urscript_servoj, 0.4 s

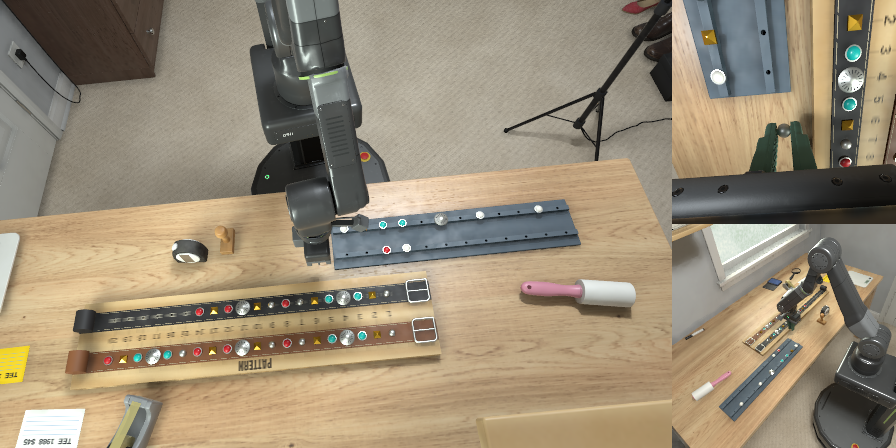R joints -2 45 95 0 40 -82, 525 -51 87, 0 0 -100, 99 -12 0, 13. Torso joints 450. Base. Camera 870 -47 928, -43 5 -90, 21 98 -5
servoj([-0.0279, 0.7887, 1.6533, 0.0058, 0.7002, -1.4267])
rq_move(224)
set_torso([0.450])
set_base([0.000, 0.000, 0.0000])

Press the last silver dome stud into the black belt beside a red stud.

servoj([0.1849, 0.8343, 1.5341, -0.0011, 0.7734, -1.6339])
rq_move(254)
set_base([0.000, 0.000, 0.0002])
